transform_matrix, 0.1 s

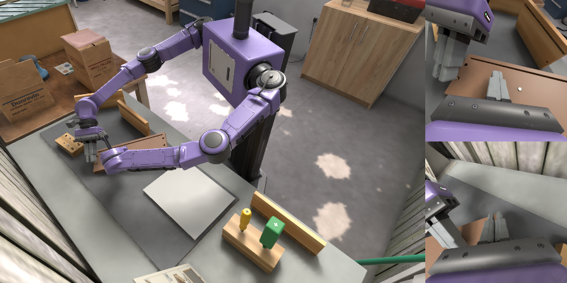R 708 14 825, 25 77 -59, 88 -43 -19, 6. L 613 20 824, -6 -77 -63, -100 8 0, 0. Base. Camera 614 773 1624, -35 -58 -74, -88 48 4
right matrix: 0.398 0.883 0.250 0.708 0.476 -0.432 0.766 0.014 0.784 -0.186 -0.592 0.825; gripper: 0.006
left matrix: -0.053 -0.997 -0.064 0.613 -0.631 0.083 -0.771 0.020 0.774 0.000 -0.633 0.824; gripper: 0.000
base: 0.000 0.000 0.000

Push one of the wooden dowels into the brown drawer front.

right matrix: 0.400 0.883 0.246 0.710 0.478 -0.430 0.766 0.017 0.782 -0.189 -0.594 0.819; gripper: 0.000
left matrix: -0.051 -0.996 -0.066 0.614 -0.639 0.084 -0.765 0.020 0.768 0.003 -0.641 0.816
base: 0.000 0.000 0.001
